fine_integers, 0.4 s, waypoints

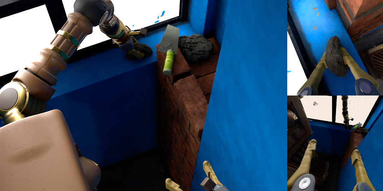R 386 -79 306, -17 89 -42, 98 11 -18, 100. L 473 529 17, 45 -10 -89, -21 -98 0, 23. Camera 183 -370 1366, 15 46 -88, 93 -37 -3
38554,-7937,30631,-14828,-14692,-7366,10000,47331,52867,1670,29829,-3188,7315,2320

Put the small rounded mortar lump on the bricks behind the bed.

38551,-7934,30637,-14830,-14697,-7383,10000,46526,52870,7001,29855,-3079,7475,1727
